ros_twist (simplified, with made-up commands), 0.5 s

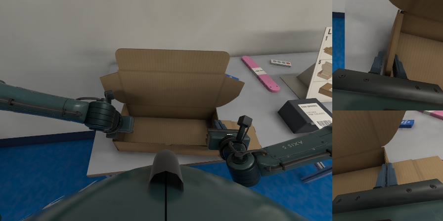R 415 -183 58, 90 -3 -43, -4 -100 -1, 2. L 418 160 24, 42 1 -91, -6 -100 -4, 24. Base. Head 0 50. Camera 106 0 499, 64 0 -77, 0 -100 0

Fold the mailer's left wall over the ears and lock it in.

right_twist: {linear: {x: 0.000, y: 0.000, z: 0.000}, angular: {x: 0.00, y: 0.00, z: 0.00}}
right_gripper: {position: 0.000}
left_twist: {linear: {x: -0.004, y: -0.003, z: 0.013}, angular: {x: -0.07, y: -0.02, z: 0.02}}
left_gripper: {position: 0.024}
cmd_vel: {linear: {x: 0.000, y: 0.000}, angular: {z: 0.000}}
head: {pan: 0.00, tilt: 0.00}
